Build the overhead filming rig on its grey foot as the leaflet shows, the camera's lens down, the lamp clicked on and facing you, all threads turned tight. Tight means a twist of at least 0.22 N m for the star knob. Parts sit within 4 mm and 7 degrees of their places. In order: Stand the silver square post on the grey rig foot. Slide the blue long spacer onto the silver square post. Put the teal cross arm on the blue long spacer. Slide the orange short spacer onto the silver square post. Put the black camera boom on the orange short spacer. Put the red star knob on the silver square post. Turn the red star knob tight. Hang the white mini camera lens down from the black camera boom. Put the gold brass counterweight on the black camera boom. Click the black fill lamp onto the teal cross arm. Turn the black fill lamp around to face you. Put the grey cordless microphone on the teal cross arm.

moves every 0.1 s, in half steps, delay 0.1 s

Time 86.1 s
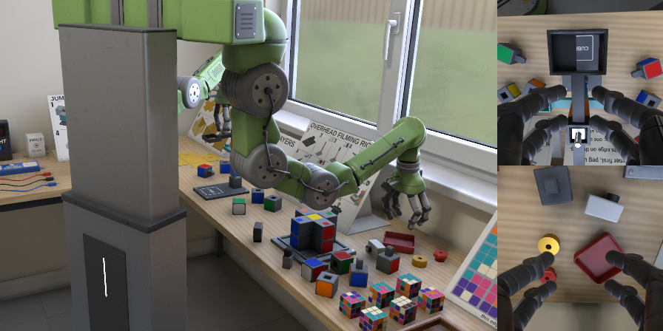C518 R613642568509599508446498584054t518465647i518535646m482536647r482464647e538604530 L480610693500600497457503590027t519520646i518477646m482478646r482520646e448566627

R599530486492510510500 L488426482521500493500i500502500
R595528487492510508500 L478424476527500492500
R574520490493508506500 L463438482526500490500
R548512493497504503500 L450460495523500491500
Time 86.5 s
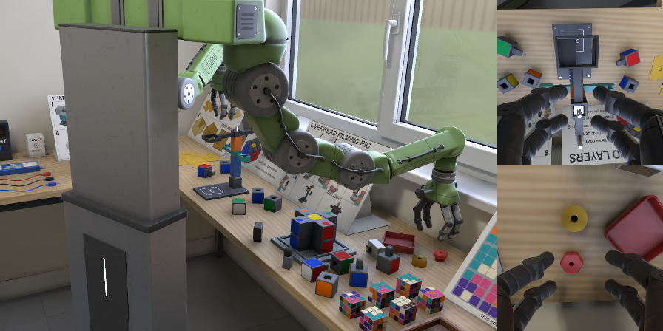C518 R633649566500600501452499588054t518465647i518535646m482536647r482464647e559593535 L478595690506599514456490589026t519521646i518479647m482479647r482521646e445566619

R522506497498502498500 L447484500519500494500
R506500501 L450502495517498494500
Re498500502 L465514483513498495500e479550472
L480516476509500496500
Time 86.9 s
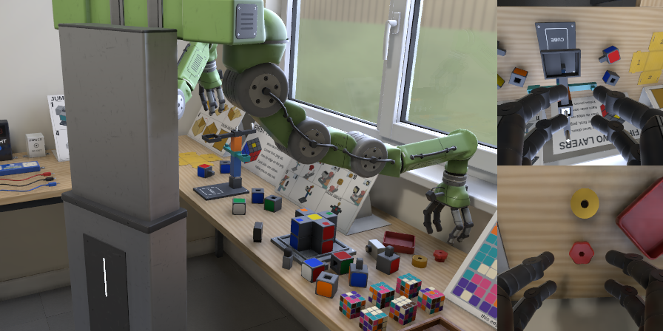C518 R638650565500600500453500588054t518465647i518535646m482536647r482464647e566585537 L468592689511595529455479587026t519521646i518479646m482479647r482521646e438573611

L492510481506500499500
hold
L500500500
hold
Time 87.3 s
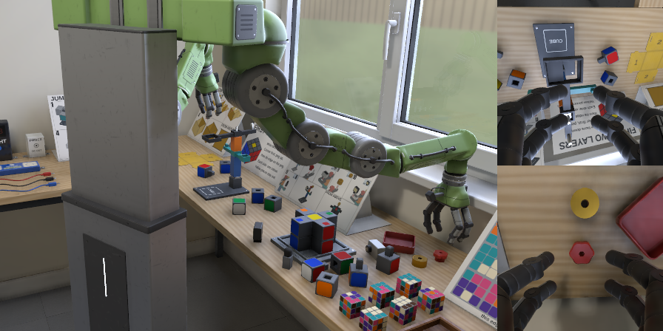C518 R638650565500600500453500588054t518465647i518535646m482536647r482464647e566586537 L467594686512594532454476586026t519521646i518479646m482479647r482521646e436579607

hold
hold
R495496497
R495496497
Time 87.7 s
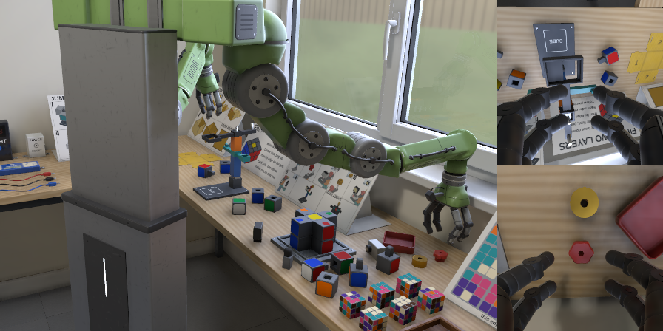C518 R638650565500600500453500588054t518465647i518535646m482536647r482464647e566586537 L467594686512594532454476586026t519521646i518479646m482479647r482521646e436579607

hold
hold
R496516501t500503500i500497500m500497500r500503500
R496538501t500505500i500495500m500495500r500505500
R496552501t500505500m500495500r500505500
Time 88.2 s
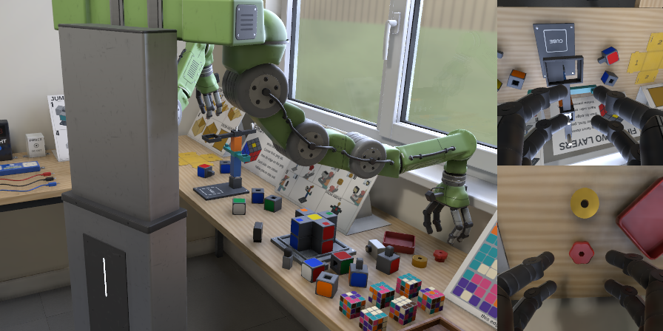C518 R638651565500600500453500588053t518466647i518535646m482535647r482465647e566586537 L467594686512594532454476586026t519521646i518479646m482479647r482521646e436579607

R498552500502500500500t500506500i500495500m500494500r500506500
R496546499t500506500i500495500m500494500r500506500
R498532498t500506500i500495500m500494500r500506500
R498516498t500506500i500495500m500494500r500506500
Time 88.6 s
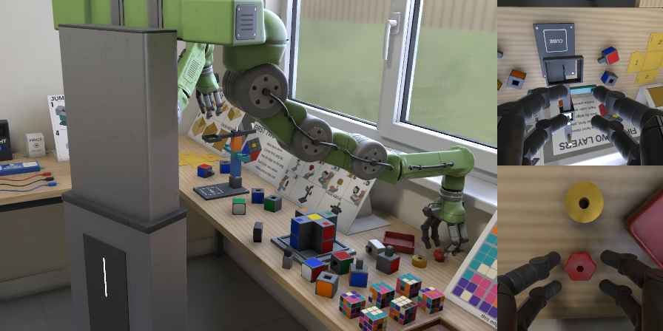C518 R638663565499600500453499588040t518473647i518529647m482528647r482471647e567587537 L467594686512594532455476586026t519521646i518479646m482479647r482521646e436579607

R498504498t500506500i500495500m500494500r500506500
R496500499t500506500i500495500m500494500r500506500
R498500500t500506500i500495500m500494500r500506500
R498500500t500506500i500495500m500494500r500506500
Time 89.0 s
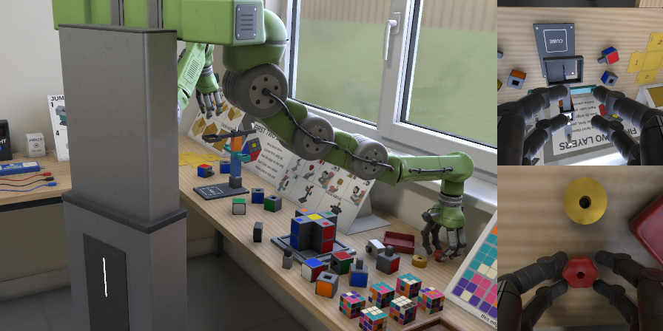C518 R638665565500600501453499588026t518481647i518523647m482521647r482479647e567587537 L467594686512594532454476586026t519521646i518479646m482479647r482521646e436579607

Rt500506500i500495500m500494500r500506500
Rt500500499i500495500m500499499r500506499
Rt500502499i500499500m500497499r500502499
R496494499t500506498i500494498m500491497r500507497
